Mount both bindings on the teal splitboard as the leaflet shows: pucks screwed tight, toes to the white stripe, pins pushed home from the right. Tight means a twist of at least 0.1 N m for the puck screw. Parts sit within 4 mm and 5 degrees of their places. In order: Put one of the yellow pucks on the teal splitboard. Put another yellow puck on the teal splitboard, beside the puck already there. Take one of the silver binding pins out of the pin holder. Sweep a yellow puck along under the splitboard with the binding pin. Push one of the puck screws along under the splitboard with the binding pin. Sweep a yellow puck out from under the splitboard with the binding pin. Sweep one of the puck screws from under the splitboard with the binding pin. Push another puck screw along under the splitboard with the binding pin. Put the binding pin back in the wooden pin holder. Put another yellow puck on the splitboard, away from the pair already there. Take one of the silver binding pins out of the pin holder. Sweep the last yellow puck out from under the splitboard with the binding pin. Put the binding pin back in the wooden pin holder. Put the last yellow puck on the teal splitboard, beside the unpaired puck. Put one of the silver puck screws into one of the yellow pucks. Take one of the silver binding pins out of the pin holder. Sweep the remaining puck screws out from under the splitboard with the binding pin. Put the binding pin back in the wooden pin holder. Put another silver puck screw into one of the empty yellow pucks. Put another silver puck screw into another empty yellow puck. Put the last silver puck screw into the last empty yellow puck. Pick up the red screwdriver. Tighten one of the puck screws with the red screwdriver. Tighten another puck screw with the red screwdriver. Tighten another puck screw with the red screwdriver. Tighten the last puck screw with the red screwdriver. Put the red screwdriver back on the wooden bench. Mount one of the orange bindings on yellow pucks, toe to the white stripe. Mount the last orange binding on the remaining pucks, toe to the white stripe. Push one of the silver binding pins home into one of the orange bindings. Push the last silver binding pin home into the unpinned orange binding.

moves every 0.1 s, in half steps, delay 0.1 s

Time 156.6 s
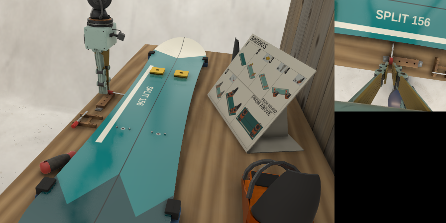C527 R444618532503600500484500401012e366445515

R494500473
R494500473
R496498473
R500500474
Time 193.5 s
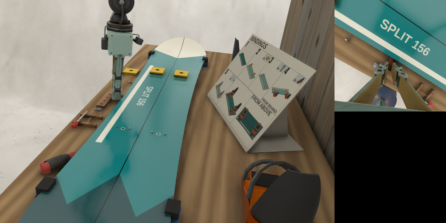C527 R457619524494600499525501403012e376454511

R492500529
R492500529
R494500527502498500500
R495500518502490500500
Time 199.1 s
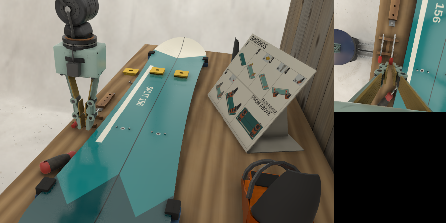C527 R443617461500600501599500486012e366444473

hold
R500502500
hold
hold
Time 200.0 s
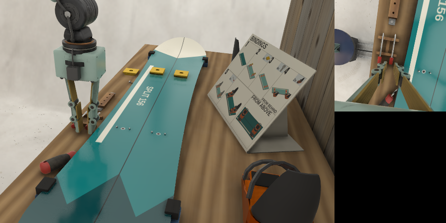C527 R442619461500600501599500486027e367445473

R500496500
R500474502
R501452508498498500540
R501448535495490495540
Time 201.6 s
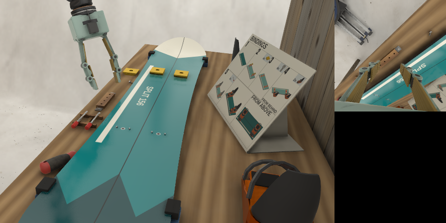C527 R447607527534591476583483553078e352435522

R509496617484464485500
R509496617484466485500
R509496617484466485500
R511496619484464485500
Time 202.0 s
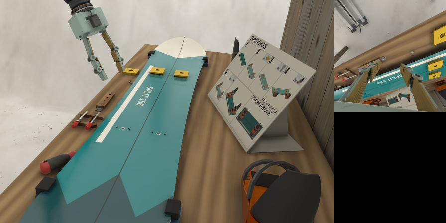C527 R449606552549583475565484574078e349438539

R511494617484464485500
R509496617482464485500
R507494616484464485500
R509496617484464485500
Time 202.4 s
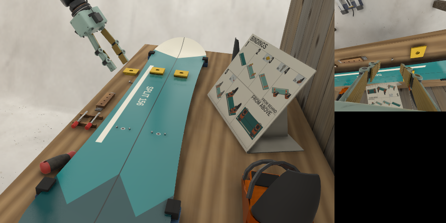C527 R451605580565573479539492592078e345444558

R510494609484466484500
R509496592488472486500
R506498570491478491500
R506496543495484493500
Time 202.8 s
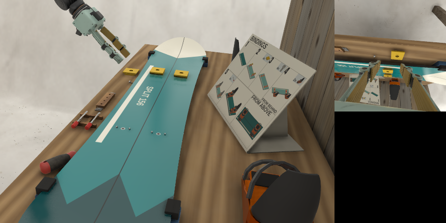C527 R452604599573566485521499598078e343449567

R503498521
R501500504500496498500
hold
hold
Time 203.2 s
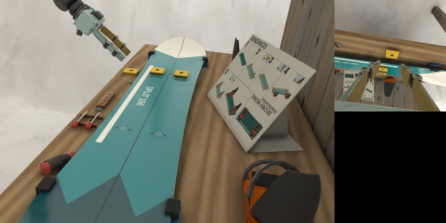C527 R453604603576564487516501599078e343450570

R500500500
hold
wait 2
R512520500
R524542500
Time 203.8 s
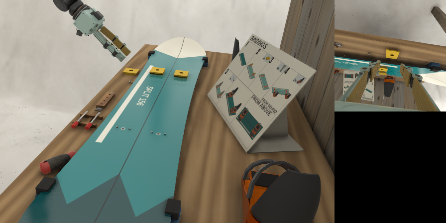C527 R453604603576564488516500599078e343450570

R532556501
R528550500
R522546499
R515540496
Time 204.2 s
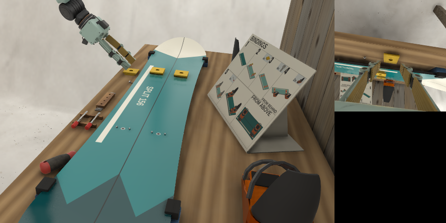C527 R459615603576564487516501599078e350458573

R508526497
R504516499
hold
R500500500500500500460
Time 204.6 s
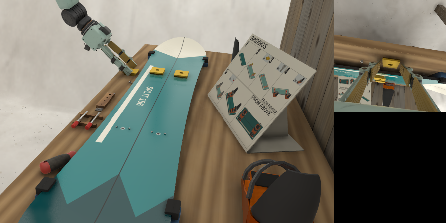C527 R461621603576564488516500599078e354463575

R500498500500500500460
R500500502500500500460
R500500500500500500460
R500500500500500500460
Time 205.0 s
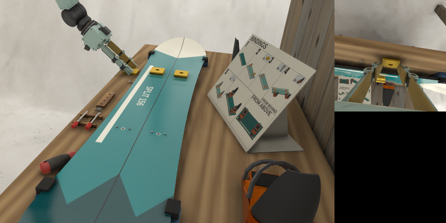C527 R461620603576564488516500599059e354463575

R500500500500500500490
R500496500500500500490
R500474500500500500490
R501448496500502500500
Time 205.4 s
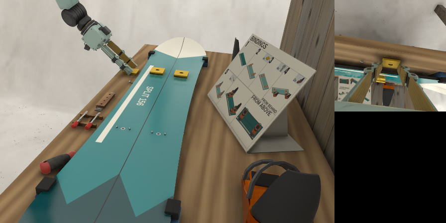C527 R461620603576564487516500599059e354463575

R506436473502508500500
R517440442502518500500
R525454413502526498500
R527466397500532498500
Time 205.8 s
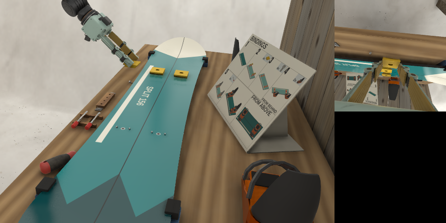C527 R463607595575564483524499597059e350455569

R531476387500536498500
R531478385498538498500
R531478385498538498500
R531480387498538498500
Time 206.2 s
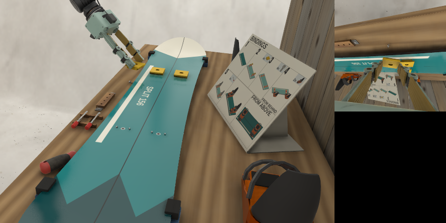C527 R469602571568564466547497588059e354452560

R531484385498538498500
R529488385498536498500
R529490385498536498500
R531492385498536498500
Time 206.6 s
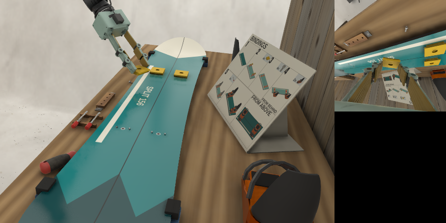C527 R475598547558564450568496573059e360453552

R531496383498538498500
R531496383498536500500
R531498385498536500500
R529502385496536499500
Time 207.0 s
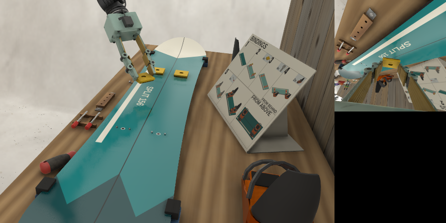C527 R482597522542565437585496553059e369457543

R531506385496534499500
R531506385496534499500
R531508385496534499500
R529512385496534499500
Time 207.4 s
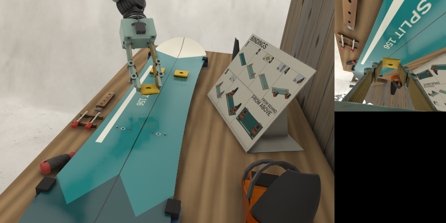C527 R488598498523565428596498528059e381466533

R529514385496534499500
R531518387498532500500
R530520391496532499500
R528520395496530501500
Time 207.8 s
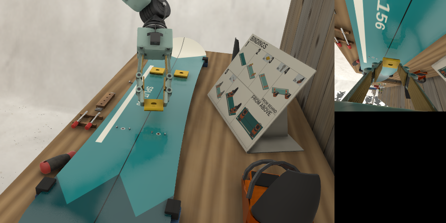C527 R495601474503566425600499503059e394479520

R523518410496524501500
R518514430496518499500
R510510459496510497500
R505506481496504499500
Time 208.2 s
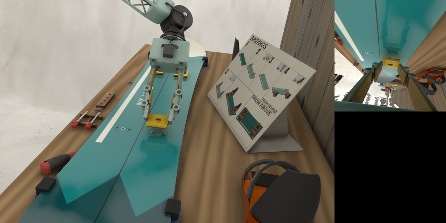C527 R499605456488565425599501484059e405494509

R503500494
R502500498498500500500
hold
hold
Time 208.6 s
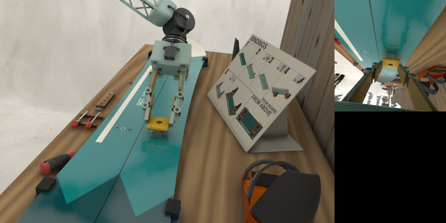C527 R500605455487564424599500483059e406497508

hold
R500514502
R500528502
R500530500
R500520500
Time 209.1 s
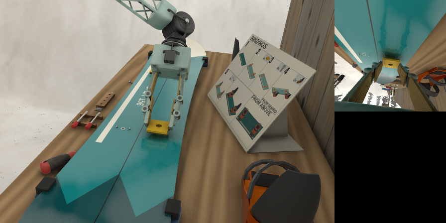C527 R500609455487564424599500483059e407499508

R500514500
R500510500
R500506500
hold
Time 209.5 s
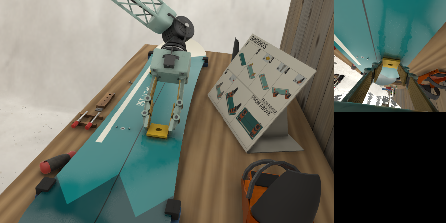C527 R500612455487564424599500483059e408501508

hold
R500500500
R500500500500500500517
hold
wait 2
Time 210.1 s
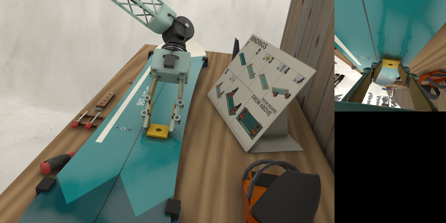C527 R500612455487564424599500483070e408501508

hold
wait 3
R501472506
R500444512500502498460
R489434517499516492460
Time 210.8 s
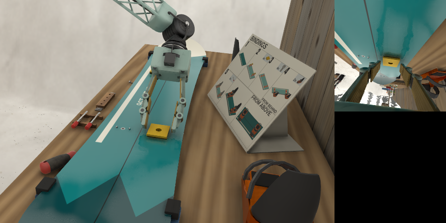C527 R500608456487564424599500483076e407500508

R478452513498534488460
R467476505496550483462
R459494502497560479500
R456502500495564477500
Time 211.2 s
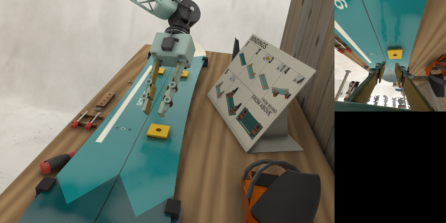C527 R495599458475566429590489458031e407498508

R455504501495564479500
R455506501495564479500
R456504500497564479500
R456502500497564479500
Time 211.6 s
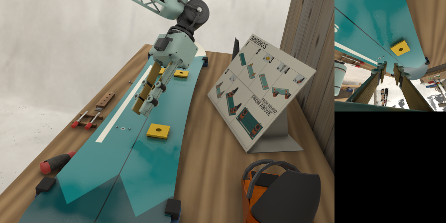C527 R485600459458570442559473424028e409503502

R455504501497564477500
R455504501497564477500
R455502501499564478500
R457504502499564478500
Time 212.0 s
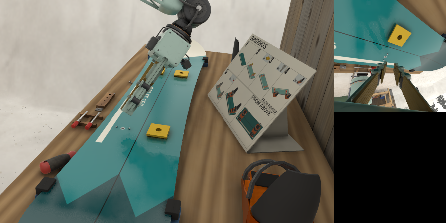C527 R476600459449577461515464408028e408499493

R457502502500566476500
R457502502500564476500
R457502502500564476500
R459502502500564476500
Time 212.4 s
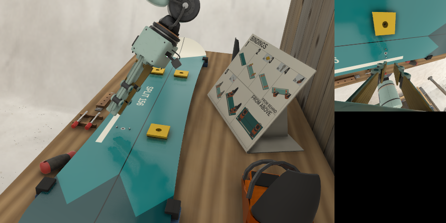C527 R467601459450585483467463413028e401486483

R459500502500564474500
R457500502500562474500
R457500502500562476500
R460500500500562476500
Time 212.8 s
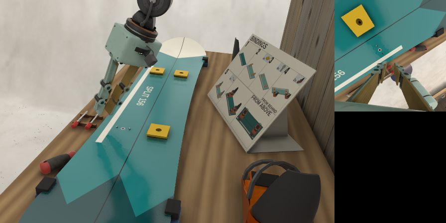C527 R458602460463593501426471439028e389469475

R460500500498562473500
R459498502498562473500
R459500502498560475500
R462500500497558477500
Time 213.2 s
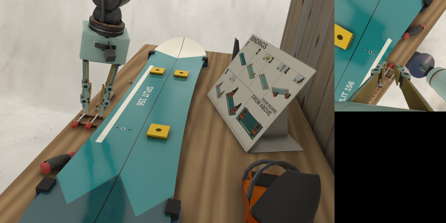C527 R449602460484598511403486480028e372451470

R464500501497552479500
R474498498498538486500
R486498500499520492500
R496500499500508498500
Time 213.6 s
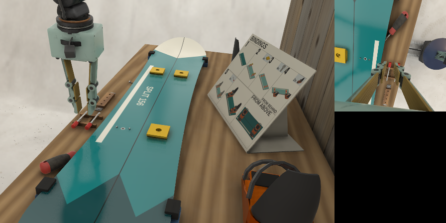C527 R443602460501599512401500514028e358438469

hold
hold
hold
hold
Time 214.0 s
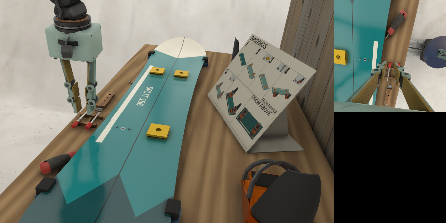C527 R442602460502599512401500516028e357437469

R500526502
R500550500
R500564500
R498558500500502500500
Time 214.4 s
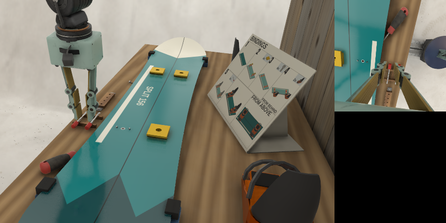C527 R442609460501599512401499516028e360440469

R500548500
R500536498
R498522500
R498514500
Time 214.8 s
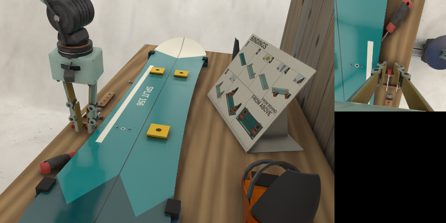C527 R442619460501599513401499516028e366445467

R500508500
hold
hold
R500500500500500500472
R500500500
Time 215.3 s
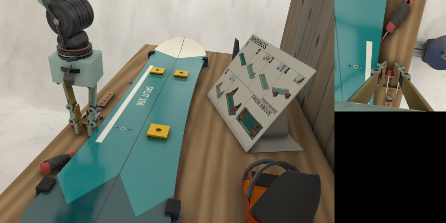C527 R442620460502599512401500516028e367446467

hold
hold
hold
hold
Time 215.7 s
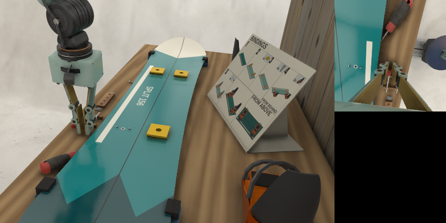C527 R442620460502599512401500516012e367446467

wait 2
R500480500
R500462500
R500452500
R500460500
R498474502
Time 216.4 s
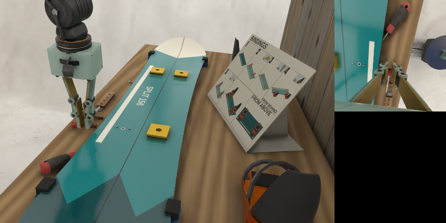C527 R442614460502599512401500517012e363443468

R500484500500500500500
R502474500
R500454500
R500444500
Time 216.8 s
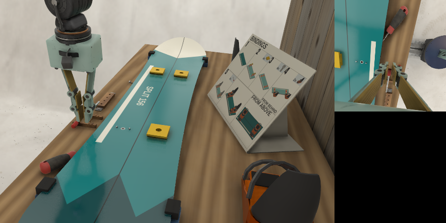C527 R442608460502599512401500517012e360440469

R500450500
R500466500
R500484500
hold
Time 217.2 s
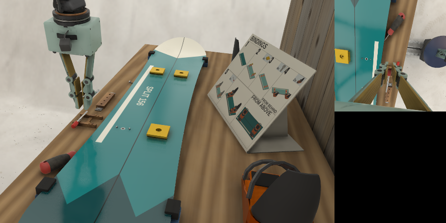C527 R442598460502599512401500517012e354435470

hold
R500500500
hold
B500499500
B500495500
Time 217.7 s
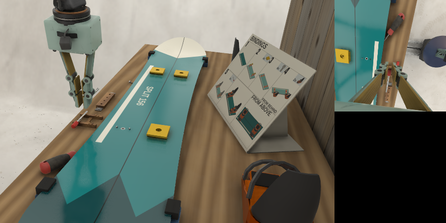C527 R442597460502599512401500517012e354435470

B500486500
B500476500
B499466501
B499458501
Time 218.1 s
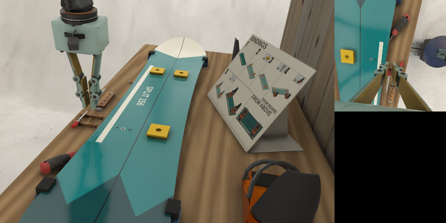C527 R449597459503599512401501517012e359435469

B499451501
B499445500
B499440500
B499436501
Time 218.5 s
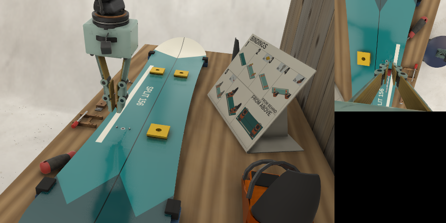C527 R474597456502599512401500516012e386435465

B498435501
B498434501
B499435501
B499438501
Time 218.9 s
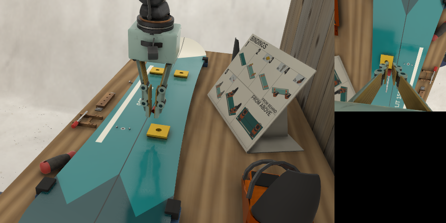C527 R498597452502599512401500516012e407435461

B498443501
B499448500
B499455500
B499462501
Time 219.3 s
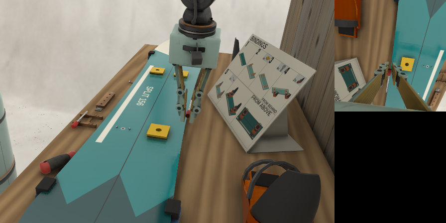C527 R522598448502599512401500516012e431436457

B500474501
hold
hold
hold
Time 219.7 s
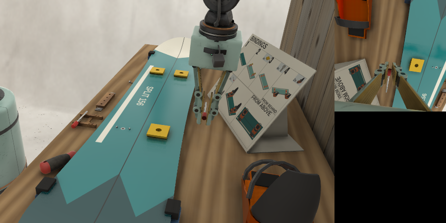C527 R531598447501599512401499516012e443436456

hold
hold
hold
R503478517499492496500
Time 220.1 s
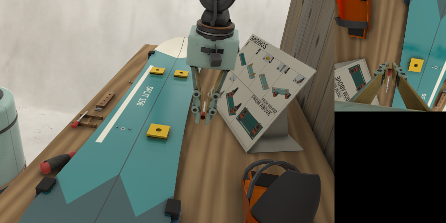C527 R530597447502599512401500516012e442435456

R507452535499484492500
R509426556496478489500
R514418569496472487500
R514410577496466487500
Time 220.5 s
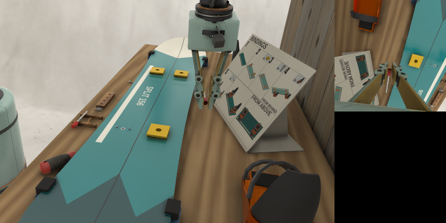C527 R532586455507599511400507503012e436430461

R516410579498466488500
R515414583500464488500
R515416585498462486500
R519418588498462486500
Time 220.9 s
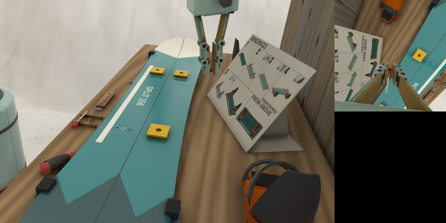C527 R535567473514599509404516477012e425423471

R518424592498462488500
R519430596498460490500
R519434598496458489500
R520440602496456489500
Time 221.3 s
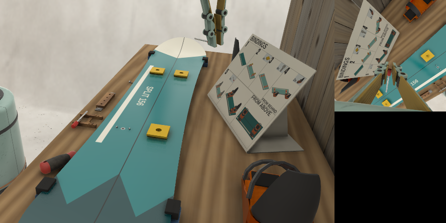C527 R539551493520598510417522449012e416419479

R520448606496454489500
R521456611495454491500
R523464613495452493500
R525476615495452493500
